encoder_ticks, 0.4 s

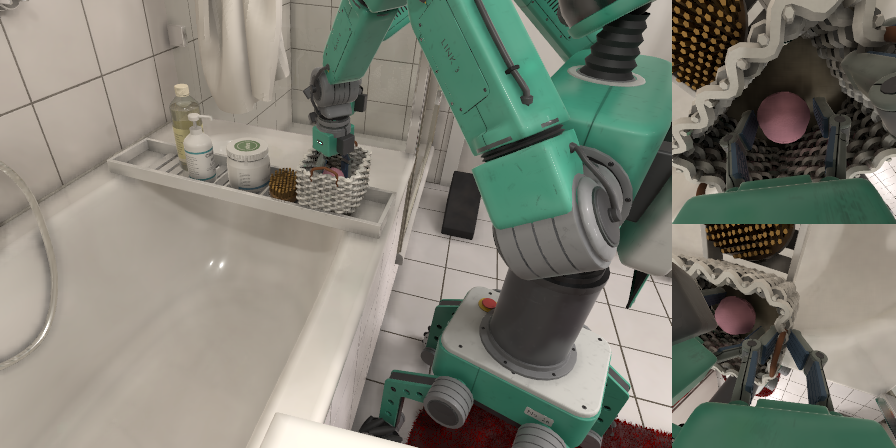R joints 138 -10 26 87 2 -48 7, 522 -11 695, -7 21 -98, 30 -93 -22, 9. L joints 142 -11 24 102 -6 -35 18, 489 63 655, 2 -7 -100, -22 -97 6, 68. Torso joints 6. Base. Camera 32 749 1134, 44 -68 -59, -82 -57 4
3616,1932,2349,3041,2068,1505,2129,9,3664,1919,2320,3208,1974,1649,2253,68,6,0,0,2048

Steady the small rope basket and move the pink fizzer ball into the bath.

3616,1933,2350,3041,2069,1504,2129,6,3663,1919,2320,3207,1974,1647,2253,54,6,0,0,2048
